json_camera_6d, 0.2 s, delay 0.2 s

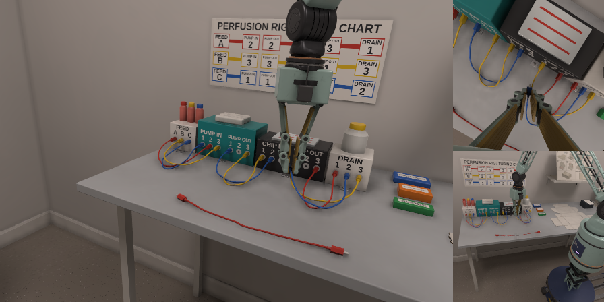R 168 32 772, -6 95 31, 100 8 -4, 11. Base. Camera 343, 6 -95 -32
{"arm": {"position": [0.168, 0.032, 0.772], "rotation": [0.068, -0.309, 0.949, 0.996, 0.080, -0.045], "gripper": 0.011}, "base": [0.000, 0.000, 0.000]}

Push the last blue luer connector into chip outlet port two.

{"arm": {"position": [0.210, 0.032, 0.809], "rotation": [0.444, -0.263, 0.857, 0.895, 0.189, -0.405], "gripper": 0.000}, "base": [0.000, 0.000, 0.000]}
